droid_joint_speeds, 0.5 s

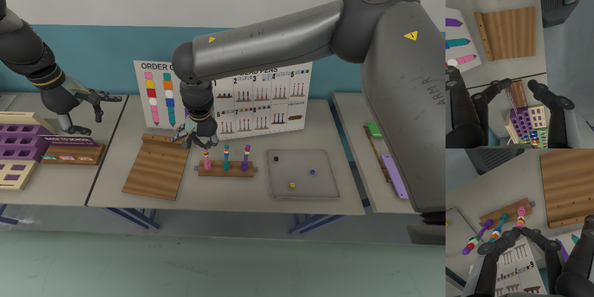R joints 101 -3 -111 90 -68 12 110, 465 77 213, -2 0 -100, 30 95 0, 0, tips 0 -7 145, 23 102 129, 0 9 147, -23 103 129. L joints 132 65 -127 117 -84 16 120, 446 377 334, 0 -1 -100, -95 30 0, 27, tips 0 23 144, 23 -100 131, 0 -22 146, -23 -102 129. Torso joints 847. Base. Head 2 59. Camera 123 5 759, 52 2 -86, 4 -100 0

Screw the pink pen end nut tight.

[-0.02, -0.01, -0.02, -0.02, 0.01, -0.01, -0.01, 1.00, 0.000, 0.010, -0.003, 0.000, -0.012, 0.011, 0.000, -0.011, -0.005, 0.000, -0.013, 0.011, 0.00, 0.00, 0.00, 0.00, 0.00, 0.00, 0.00, 0.78, 0.000, 0.000, 0.000, 0.000, 0.000, 0.000, 0.000, 0.000, 0.000, 0.000, 0.000, 0.000, 0.000, 0.000, 0.000, 0.000, 0.00, 0.00]
